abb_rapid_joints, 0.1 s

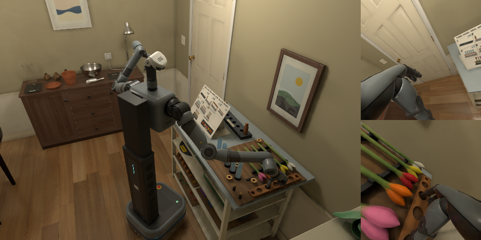R joints -3 45 46 60 48 -59 -27, 320 -805 25, 1 -1 -100, 86 -52 1, 71, tips 17 -13 122, 29 105 124, 6 44 75, -13 40 66. L joints 7 65 43 127 77 -110 22, 417 442 426, 0 0 -100, -100 0 0, 96, tips 17 13 122, 29 -106 123, 6 -107 125, -18 -107 121. Torso joints 734. Base. Camera -825 -1040 1186, 61 56 -56, 68 -74 0
T_ROB_R: MoveAbsJ [-2.9,45.3,46.1,59.9,47.6,-59.3,-26.5], vmax, fine, tool0;
T_ROB_R: g_MoveTo 71.2;
T_ROB_R: Set_thumb [16.7,-13.0,121.8];
T_ROB_R: Set_index [29.0,105.5,123.7];
T_ROB_R: Set_middle [5.6,43.9,75.0];
T_ROB_R: Set_ring [-13.1,40.4,66.4];
T_ROB_L: MoveAbsJ [6.7,65.5,42.8,127.2,77.3,-110.4,21.6], vmax, fine, tool0;
T_ROB_L: g_MoveTo 96.0;
T_ROB_L: Set_thumb [16.8,12.6,122.0];
T_ROB_L: Set_index [29.1,-106.0,123.5];
T_ROB_L: Set_middle [5.6,-106.9,124.6];
T_ROB_L: Set_ring [-18.0,-107.0,121.0];
Set_torso [734.4];
Set_base [0.0,0.0,0.0];

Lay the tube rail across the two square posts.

T_ROB_R: MoveAbsJ [-2.9,45.3,46.1,59.9,47.5,-59.2,-26.6], vmax, fine, tool0;
T_ROB_R: g_MoveTo 68.7;
T_ROB_R: Set_thumb [16.7,-9.0,122.8];
T_ROB_R: Set_index [28.7,105.0,123.7];
T_ROB_R: Set_middle [5.6,43.9,74.9];
T_ROB_R: Set_ring [-13.3,40.4,66.1];
